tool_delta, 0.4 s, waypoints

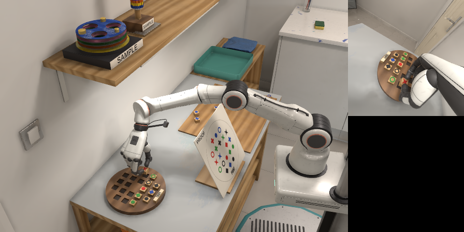R -160 1154 1126, 14 99 -1, -49 6 -87, 9, tips 24 43 155, 25 85 157, 9 63 97, -14 58 87, -30 57 78. Base. Camera 1971, -1 60 80, 100 2 0

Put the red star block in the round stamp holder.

R500498500500500500491t500503499i500497499m500500500r500500500l500500500 B500500500
